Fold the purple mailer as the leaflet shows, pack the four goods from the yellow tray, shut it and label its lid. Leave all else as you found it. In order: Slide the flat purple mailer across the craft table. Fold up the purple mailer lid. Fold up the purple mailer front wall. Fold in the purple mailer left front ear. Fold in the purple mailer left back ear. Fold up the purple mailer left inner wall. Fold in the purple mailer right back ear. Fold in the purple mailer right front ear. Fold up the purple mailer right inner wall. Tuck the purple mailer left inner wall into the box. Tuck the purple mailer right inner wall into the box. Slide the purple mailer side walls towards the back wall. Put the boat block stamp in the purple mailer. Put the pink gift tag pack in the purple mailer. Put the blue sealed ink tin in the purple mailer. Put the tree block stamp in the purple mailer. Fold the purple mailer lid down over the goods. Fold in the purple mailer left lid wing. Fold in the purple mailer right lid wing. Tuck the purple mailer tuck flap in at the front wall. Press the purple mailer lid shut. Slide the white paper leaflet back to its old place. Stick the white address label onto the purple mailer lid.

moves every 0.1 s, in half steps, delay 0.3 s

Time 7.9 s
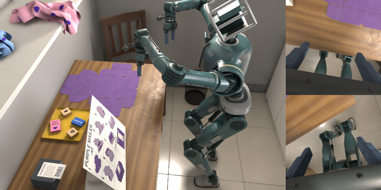C543 R537737635501595468551527581091e597701696 L491731551493600501514500599094e530687485

R430488496437576458486 L446534495502500514492e494512502
R428492498437574452500 L446534495502500514500
R426494500437572448485 L446532495502500516492
R424498502436568444500 L446532495502500516500
R422502504436566442484 L446530493502498516492
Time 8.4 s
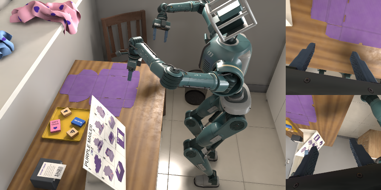C543 R520734634485562423596529504060e601708698 L477740550481598502514500599070e528691486

R420508506436562440500 L446532493502500514500
R422512508434560438484 L446532495502500514492
R420518510434558436500e472506493 L446534495502500514500
R420524510434556436484 L448532495502500516492e492516510
R418530510434554434500 L446532493500500516500
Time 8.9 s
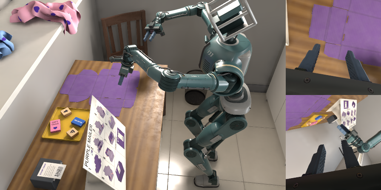C543 R499734635454527415577465447033e598712698 L462749549468595504514500599054e526697487

R420536512434554434488 L448530495500500516492
R418544514434554434500 L448532495502500514500
R420550514434554434500 L448530495502500514492
R420556512434556434500 L446530493502500516500
R422560512436558436500 L446532493502500516492
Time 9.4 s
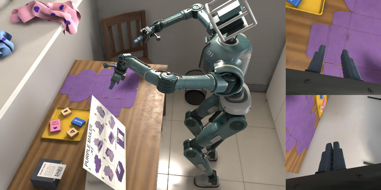C543 R478741639426515435510406466000e589714696 L448757547455589506514501599030e523702490

R422566514436562438500 L446534493502500514500
R422570514438566440500 L448532495502500514494
R424576514438570442500 L448532495502498516500
R428576514440572444500 L448536495502500516494e493528532
R434578514443576450500 L456546495500500512500
